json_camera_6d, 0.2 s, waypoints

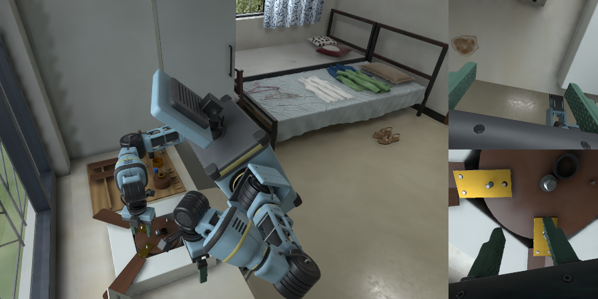R -313 316 1221, -1 82 58, 98 11 -13, 48. L -81 317 909, 0 81 58, -39 -54 75, 110. Base. Camera 1089, 0 -82 -58
{"right": {"position": [-0.313, 0.316, 1.221], "rotation": [0.174, -0.568, 0.805, 0.985, 0.112, -0.134], "gripper": 0.048}, "left": {"position": [-0.081, 0.317, 0.909], "rotation": [-0.921, 0.225, -0.317, -0.389, -0.536, 0.750], "gripper": 0.110}, "base": [0.000, 0.000, 0.000]}

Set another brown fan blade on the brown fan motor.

{"right": {"position": [-0.333, 0.279, 1.268], "rotation": [-0.076, -0.584, 0.808, 0.997, -0.038, 0.066], "gripper": 0.048}, "left": {"position": [-0.081, 0.317, 0.910], "rotation": [-0.921, 0.226, -0.316, -0.389, -0.535, 0.750], "gripper": 0.110}, "base": [0.000, 0.000, 0.000]}
